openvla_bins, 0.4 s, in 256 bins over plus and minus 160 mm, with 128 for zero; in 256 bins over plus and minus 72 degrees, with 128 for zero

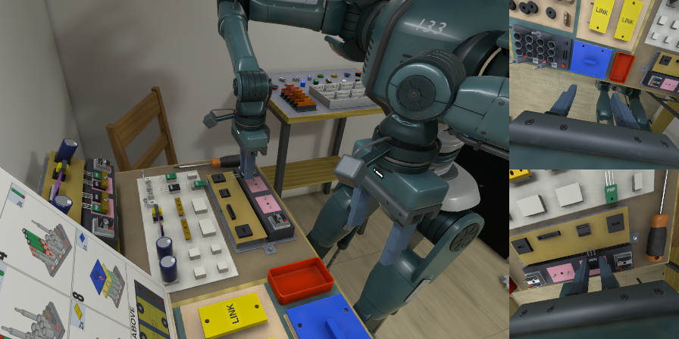R -19 3 810, -6 82 57, -34 -55 76, 19. L 157 88 456, -6 83 56, -35 -54 76, 62. Base. Camera 534, 6 -83 -56

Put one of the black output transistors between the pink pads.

145 139 126 128 128 128 38 128 128 128 128 128 128 144 128 128 128
